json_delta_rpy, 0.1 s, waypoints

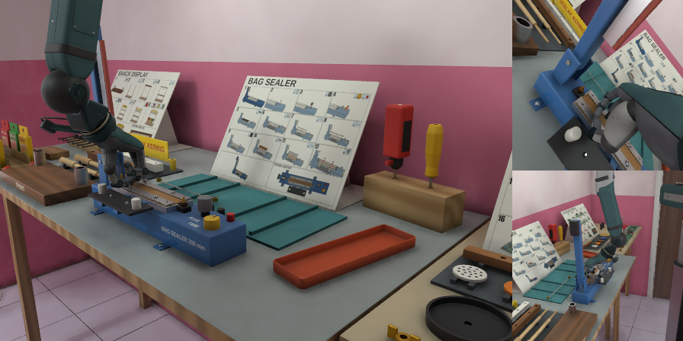R 376 -251 869, -1 -7 -100, 81 -58 3, 0, tips 17 37 106, 21 54 108, 7 44 70. Base. Camera -499 -458 1138, 96 -5 -26, -6 -100 -1

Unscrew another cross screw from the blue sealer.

{"arm": {"position": {"x": 0.3, "y": -0.6, "z": -0.4}, "rotation": {"roll": -0.2, "pitch": 0.0, "yaw": -0.1}, "thumb": {"thumb_x": -2.0, "thumb_y": 8.5, "thumb_z": -3.0}, "index": {"index_x": 0.3, "index_y": -7.9, "index_z": -4.0}, "middle": {"middle_x": 0.0, "middle_y": 0.0, "middle_z": -0.6}}, "base": {"forward": 0.1, "left": 0.0, "turn_left": 0.0}}
